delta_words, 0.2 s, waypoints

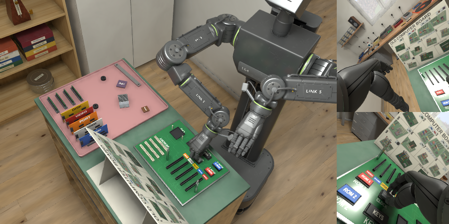R 173 1157 708, 0 100 0, -79 0 -62, 11, tips 12 27 105, 20 49 106, 5 51 105, -8 33 55, -18 33 50. L 265 872 596, 0 100 0, 61 0 79, 81, tips 13 10 103, 18 -89 104, 3 -90 105, -11 -90 102, -24 -88 86. Base. Camera 1202, 3 78 63, 100 -4 0

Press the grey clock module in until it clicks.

R away 1 tipaway 0 close 6t500504500i500498500m501498500r500500500l500500500 L right 0 tipaway 0 B500500500
